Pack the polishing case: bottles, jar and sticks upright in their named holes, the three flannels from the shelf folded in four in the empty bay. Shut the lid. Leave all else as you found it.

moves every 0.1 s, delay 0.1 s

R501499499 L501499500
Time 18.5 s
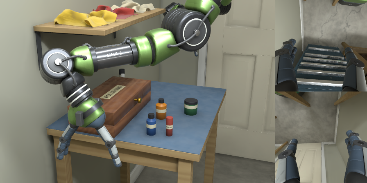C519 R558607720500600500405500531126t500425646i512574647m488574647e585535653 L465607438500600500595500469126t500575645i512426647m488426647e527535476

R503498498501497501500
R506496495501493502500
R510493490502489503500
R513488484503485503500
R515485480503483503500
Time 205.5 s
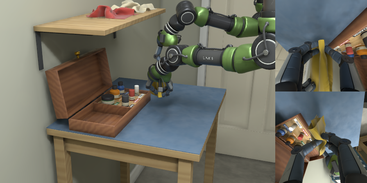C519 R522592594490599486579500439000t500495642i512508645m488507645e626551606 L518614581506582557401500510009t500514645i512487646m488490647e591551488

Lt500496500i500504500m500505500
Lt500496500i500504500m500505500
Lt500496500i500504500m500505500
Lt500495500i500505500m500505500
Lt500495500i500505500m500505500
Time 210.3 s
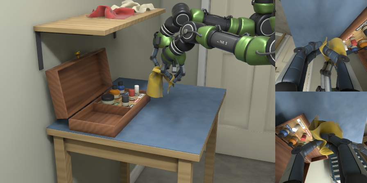C519 R518593598490599486579499439000t500495641i512507645m488508645e623552605 L530596574507588548401500514000t500508646i512495646m488496648e597548477

R502476499 L500476503496500501500
R502475498 L500475503496500501500
R501476498 L500476502496500501500
R501478498 L500478502496500500500
R501482499 L501482502497500500500
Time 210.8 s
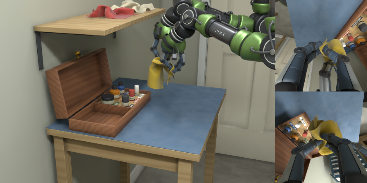C519 R519583597490599486579500439000t500495641i512507645m488508645e621552604 L530586575506590542401500514000t500508646i512495646m488496648e594549480

R502486499 L501486502498500500500
L501492501
hold
hold
hold
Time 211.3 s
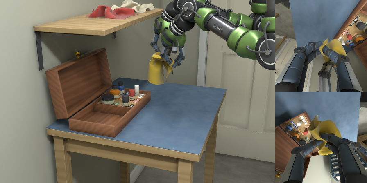C519 R519580597490599486579500439000t500495641i512507645m488507645e620552604 L529582575506591541401500514000t500508646i512495646m488496648e593549481

hold
Rt500516491i500485492m500485492
Rt500501498i500498497m500499497
Rt500482503i500516501m500516501
Rt500473504i500522502m500522502
Rt500475504i500522502m500522502
Rt500487502i500512501m500512501
hold
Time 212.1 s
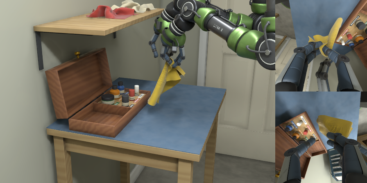C519 R519580597490599486579500439041t500470645i512528646m488528646e620552604 L529582575506591541401500514000t500508646i512495646m488496648e592549481

Rt500499500m500501500
hold
hold
hold
hold
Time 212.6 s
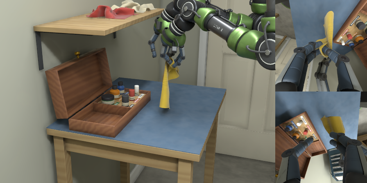C519 R519580597490599486579500439045t500468646i512530647m488531647e620552604 L529582575506591541401500514000t500508646i512495646m488496648e593549481

hold
R502494503 L501496498499500501500
R504489508 L501494497498500501500
R506483513 L501490496497500501500
R508481516 L501488495497500501500
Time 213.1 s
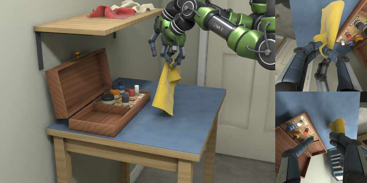C519 R519578598490599486579500439045t500468646i512530647m488531647e620552604 L529581575505592539401500514000t500508646i512495646m488496648e592550482

R511482519499500501500 L501487494496500500500
R515485520 L502487494496500500500
R520490520499500501500 L502487494496500500500
R523495519498500502500 L502487494496500501500
R525499518 L501487494496500501500
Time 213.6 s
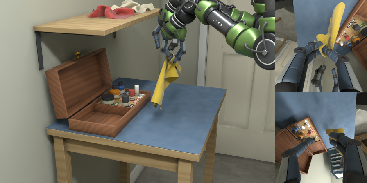C519 R525572607489598485579500439045t500468646i512530647m488531647e626551603 L530576572505594534401500514000t500508646i512495646m488496648e591550483

R525500518498501502500 L501486494496500501500
R525501518498500502500 L501486494496500501500
R524501518498500502500 L501487494496500501500
R523501517498500502500 L501488494497500500500
R521501516 L501489494497500500500
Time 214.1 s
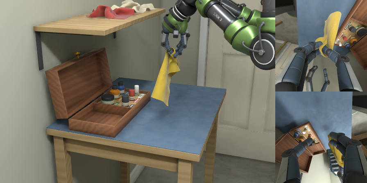C519 R535572615486597481579500439045t500468646i512530647m488531647e637549599 L530570570504596529401500514000t500508646i512495646m488496648e589551485

R518501513499500501500 L501491495497500500500
R514501510499500501500 L501493497
R509500506 L500495498
hold
L500499499
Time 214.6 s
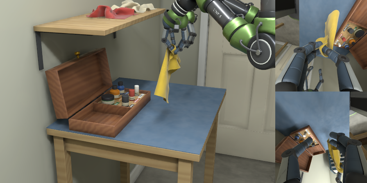C519 R541572620484597480579500439045t500468646i512530647m488531647e641548595 L530567568504597526401500514000t500508646i512495646m488496648e588551487

hold
hold
hold
hold
hold
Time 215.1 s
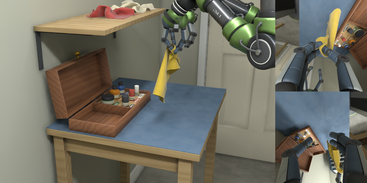C519 R541572620484597480579500439045t500468646i512530647m488531647e641548595 L530567568504597526401500514000t500508646i512495646m488496648e588551487

hold
hold
hold
hold
hold
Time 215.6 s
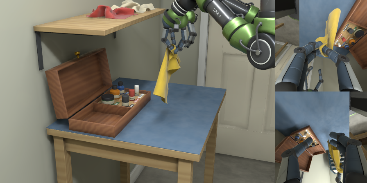C519 R541572620484597480579500439045t500468646i512530647m488531647e641548595 L530567568504597526401500514000t500508646i512495646m488496648e588551487

hold
hold
hold
hold
hold
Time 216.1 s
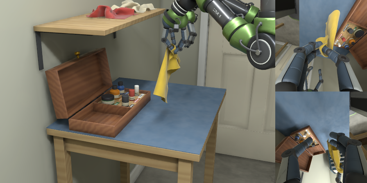C519 R541572620484597480579500439045t500468646i512530647m488531647e641548595 L530567568504597526401500514000t500508646i512495646m488496648e588551487

hold
R501507494498501502500
R501515488496503503500
R502524481494505505500
R502530477493506507500
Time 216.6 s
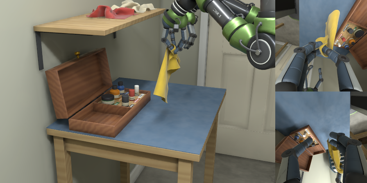C519 R541576617482596477578500437045t500468646i512530647m488531647e645546594 L530567568504597526401500514000t500508646i512495646m488496648e588551487

R503533474492507508500
R502534473492507508500
R500534472492506508500
R498534472491505508500
R496533471491503509500
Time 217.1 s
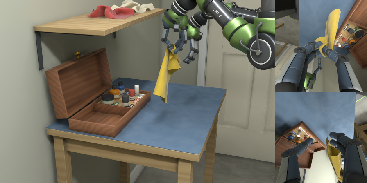C519 R541590606469590469571500430045t500468646i512530647m488531647e657542597 L530567568504597526401500514000t500508646i512495646m488496648e588551487

R494532470491502509500
R492531470491501510500
R491530470491500510500
R491528472492500509500
R492526475492500508500
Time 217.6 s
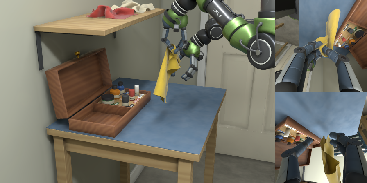C519 R538604593457580458570500428045t500468646i512530647m488531647e658541604 L530567568504597526401500514000t500508646i512495646m488496648e588551487

R493521479493500507500
R495517483495500505500
R497510489497500503500
hold
hold
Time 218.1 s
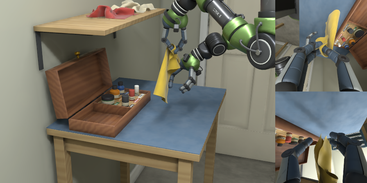C519 R535611585451572452570500428045t500468646i512530647m488531647e656542608 L530567568504597526401500514000t500508646i512495646m488496648e588551487

hold
hold
hold
hold
hold
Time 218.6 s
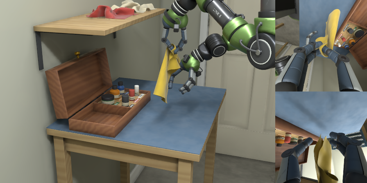C519 R535611585450572452570500428045t500468646i512530647m488531647e656542608 L530567568504597526401500514000t500508646i512495646m488496648e588551487

hold
hold
hold
hold
hold
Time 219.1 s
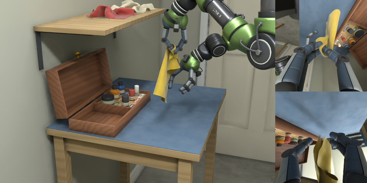C519 R535611585450572452570500428045t500468646i512530647m488531647e656542608 L530567568504597526401500514000t500508646i512495646m488496648e588551487

R498502499499499501500t500503500i500497500m500497500
R495504497499499502500t500512500i500488500m500488500
R492507496498499503500t500512500i500488500m500488500
R489509495498498503500t500511500i500489500m500488500
R488511495497498503500t500507498i500494499m500494499
R488510494497498503500t500503500i500497500m500497500
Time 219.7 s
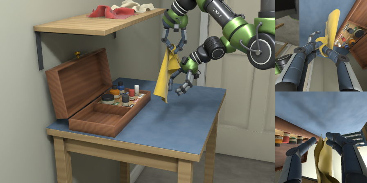C519 R532614584449569449571500430020t500481646i512518647m488518647e652544607 L530567568504597526401500514000t500508646i512495646m488496648e588551487

R489509494497498503500t500507497i500494498m500495498
R490509495497498503500t500514494i500488496m500489496
R491507496t500501500i500498500m500498500
R494506497498499502500t500494503i500504502m500503502
R496503498499499501500
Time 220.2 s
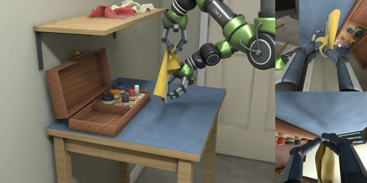C519 R527618582448565445573500431004t500490643i512511645m488511645e647546606 L530567568504597526401500514000t500508646i512495646m488496648e588551487

Rt500496502
hold
Rm500501500
hold
hold
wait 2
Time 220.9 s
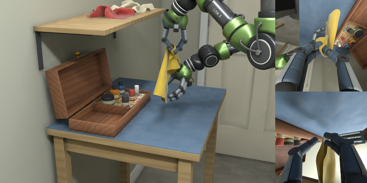C519 R526618581448564444573500432015t500483646i512515647m488515647e646546606 L530567568504597526401500514000t500508646i512495646m488496648e588551487

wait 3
R499499497
R496499494
R493499491
R491499489
R491499488
R491498489
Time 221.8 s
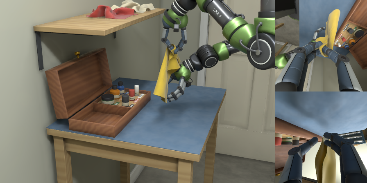C519 R524618578448564444573500432015t500483646i512515647m488515647e643547607 L530567568504597526401500514000t500508646i512495646m488496648e588551487

R493498491
R495498493
R497499495
hold
hold
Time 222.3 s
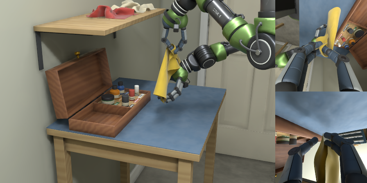C519 R521618575448564444573500432015t500483646i512515647m488515647e641548608 L530567568504597526401500514000t500508646i512495646m488496648e588551487

hold
hold
Rt500504500i500496500m500497500
Rt500505500i500495500m500495500
Rt500505500i500494500m500495500
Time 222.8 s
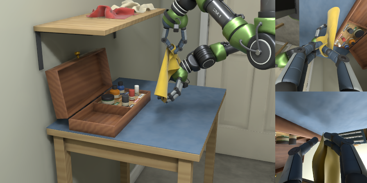C519 R521618575448564444573500432012t500485646i512514647m488514647e641548608 L530567568504597526401500514000t500508646i512495646m488496648e588551487

Rt500505500i500494500m500495500
Rt500505500i500494500m500495500
Rt500505500i500494500m500495500
Rt500505500i500494500m500495500
Rt500506499i500493499m500494499
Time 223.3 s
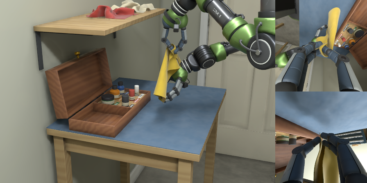C519 R521618575448564444573500432000t500491646i512507648m488508647e641548608 L530567568504597526401500514000t500508646i512495646m488496648e588551487

Rt500502499m500493499
Rt500504498i500496498m500496498
Rt500511495i500492496m500492496
Rt500517492i500488494m500488494
Rt500521490i500484493m500484493
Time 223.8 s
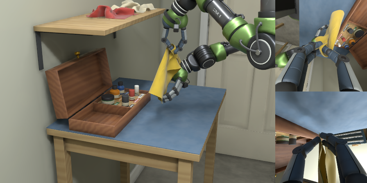C519 R521618575448564444573500432000t500491647i512505648m488508648e641548608 L530567568504597526401500514000t500508646i512495646m488496648e588551487

Rt500520490i500485493
Rm500487494
hold
hold
hold
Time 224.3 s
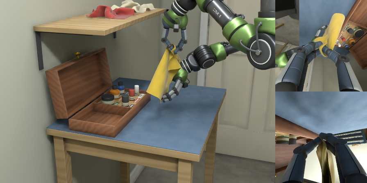C519 R521618575448564444573500432000t500494645i512504647m488504647e641548608 L530567568504597526401500514000t500508646i512495646m488496648e588551487

hold
hold
hold
hold
hold
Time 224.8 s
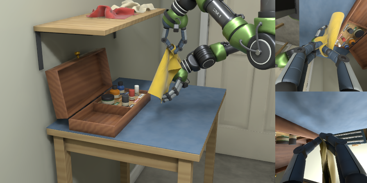C519 R521618575448564444573500432000t500494645i512504647m488504647e641548608 L530567568504597526401500514000t500508646i512495646m488496648e588551487

hold
hold
hold
hold
hold
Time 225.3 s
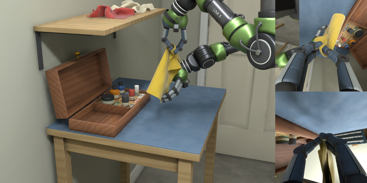C519 R521618575448564444573500432000t500494645i512504647m488504647e641548608 L530567568504597526401500514000t500508646i512495646m488496648e588551487

R504495504501500499500 L501500498501500500500
R507490509502500498500 L500500495502500500500
R510483515504500497500 L500500493503500500500
R512479519505500496500 L500500491504500500500
R514477521506500495500 L499500490505500500500
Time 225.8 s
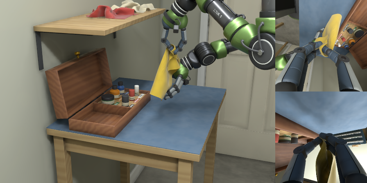C519 R523614579450567446573500432000t500494645i512504647m488504647e645547608 L529567567504596528401500514000t500508646i512495646m488496648e591550485

R514476522506500495500 L499501489505500500500
R514476522506500494500 L498502490505500499500
R513475521505500494500 L499503490505500499500
R514476521505500494500 L499503491505500499500
R514475521505500495500 L499504492506500500500
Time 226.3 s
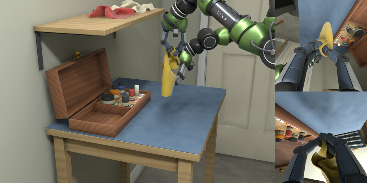C519 R529604588455576452573500432000t500494645i512504647m488504647e652544604 L529568563505593535401500514000t500508646i512495646m488496648e597549480

R514475520506500495500 L499504493506500500500
R513473518506500495500 L500506493506500499500
R512471516506500494500 L500506494506500499500
R511469513506500494500 L500507494506500499500
R510468509506500494500 L500506495506500500500
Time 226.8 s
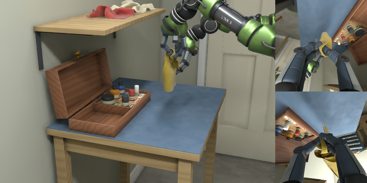C519 R535592597462583459573500432000t500495645i512504647m488504647e655543600 L528571560506590543401500514000t500508646i512495646m488496648e604547478

R509467504506500494500 L500506494506500499500
R508466500506500495500 L500506494506500499500
R506465496505500495500 L500506494506500499500
R505465493505500495500 L500507494505500499500
R504466490505500495500 L499507495505500499500
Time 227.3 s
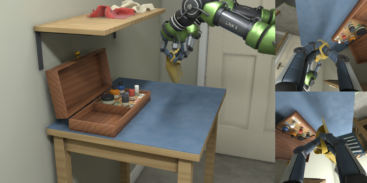C519 R538578598468589466573500432000t500495645i512504647m488504647e653544603 L528573558507586551401500514000t500508646i512495646m488496648e610544478

R503466489505500495500 L500508496506500499500
R503466489504499495500 L500508497506500500500
R502466489504499495500 L500509497506500500500
R502469490504500496500 L500509497506500499500
R502478492503500497500 L501509497506500499500
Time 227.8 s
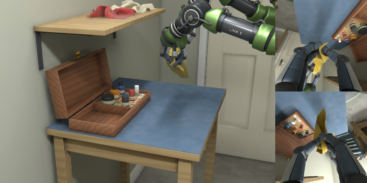C519 R540564594475593473573500432000t500495645i512503647m488504647e643547608 L528577556508581558401500514000t500508646i512495646m488496648e616543479

R501489496 L501508497505500499500
L501505499504500500500
hold
Ri500486493
hold
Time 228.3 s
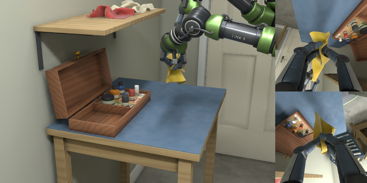C519 R540559592477594475573500432000t500495645i512503647m488504647e640548608 L528579556509577563401500514000t500508646i512495646m488496648e618542480

L500500499
hold
hold
hold
hold
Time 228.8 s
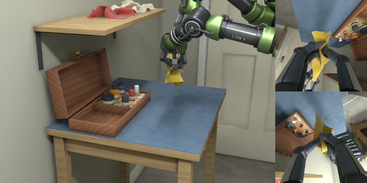C519 R540560592477594475573500432000t500495645i512503647m488504647e640548608 L528579556509577563401500514000t500508646i512495646m488496648e618542480

hold
hold
hold
hold
hold
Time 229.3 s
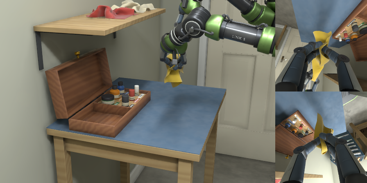C519 R540560592477594475573500432000t500495645i512503647m488504647e640548608 L528579555509577563401500514000t500508646i512495646m488496648e618542480

hold
hold
R501496500e500496500 L501496500e499496500
R501488500e500488500 L501488500e499488500
R500479500e499480500 L501479500e499480500
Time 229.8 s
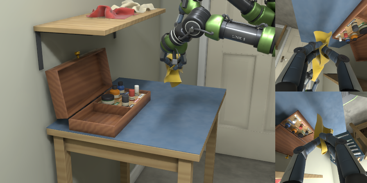C519 R540559592477594475573500432000t500495645i512503647m488504647e640547608 L528578556509577563401500514000t500508646i512495646m488496648e618541480

R500475500e499475500 L500475500e499475500
R500476500e500475500 L500476500e499475500
R501483499e501481501 L500483500e500482500
hold
hold
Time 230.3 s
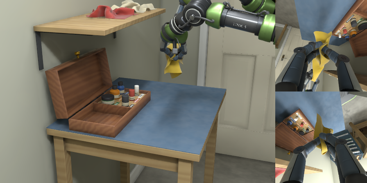C519 R540550592477594475573500432000t500495645i512503647m488504647e640538609 L528569556509577563401500514000t500508646i512495646m488496648e618532480

hold
hold
Lm500516492
Lt500489494i500506497m500508495
Lt500506498i500490500m500491498
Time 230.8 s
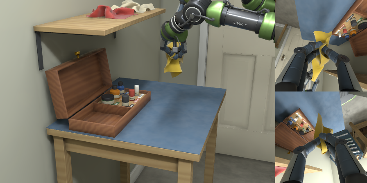C519 R540550592477594475573500432000t500495645i512503647m488504647e640538609 L528569556509577563401500514000t500508646i512495646m488496648e618532480

Lt500519499i500479500m500482498
Lt500522500i500477500m500478499
Li500484501m500481501
Lt500507500i500493500m500490500
Lm500496500
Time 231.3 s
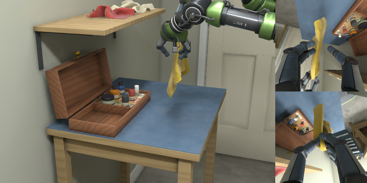C519 R540549592477594475573500432000t500495645i512503647m488504647e640538609 L528569556509577563401500514038t500529645i512473647m488474646e618532480

Lm500499500
hold
hold
hold
R497498502 L498499495
